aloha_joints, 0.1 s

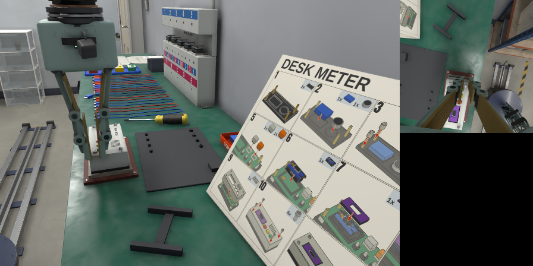R joints -14 40 108 0 32 52, 748 175 79, 0 0 -100, -61 -79 0, 15. Torso joints 146. Base. Camera 1214 -178 346, -48 79 -40, 85 52 1
[-0.240, 0.699, 1.884, -0.002, 0.560, 0.900, 0.09, 0.146, 0.000, 0.000, 0.000]

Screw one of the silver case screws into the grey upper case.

[-0.242, 0.700, 1.881, -0.002, 0.561, 0.774, 0.05, 0.146, 0.000, 0.000, 0.000]
